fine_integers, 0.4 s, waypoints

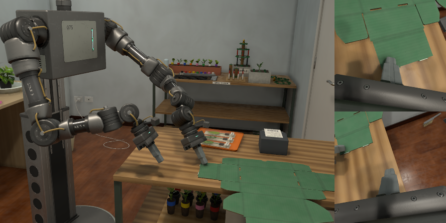R 585 -114 838, 58 8 -81, 14 -99 1, 0. L 697 71 779, 56 -12 -82, -22 -98 0, 0. Base. Camera 1110 -1116 1350, -43 86 -28, 89 45 2
58530,-11433,83798,-29430,-2121,-9608,0,69685,7102,77856,29188,-3240,9208,0,0,0,0

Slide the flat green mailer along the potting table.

58836,-12510,83882,-29497,-2111,-9496,31,61618,3892,77151,29297,-2990,9026,16,33,0,5
